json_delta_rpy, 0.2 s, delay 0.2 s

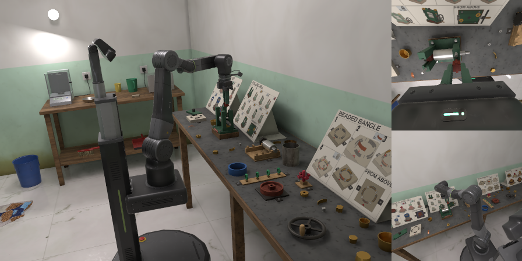R 492 203 216, 0 0 -100, 4 -100 0, 19. Base. Camera -61 -1618 688, 19 93 -32, 97 -22 -8

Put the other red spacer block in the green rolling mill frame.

{"arm": {"position": {"x": -0.3, "y": -0.1, "z": -9.4}, "grip": 0.00}}
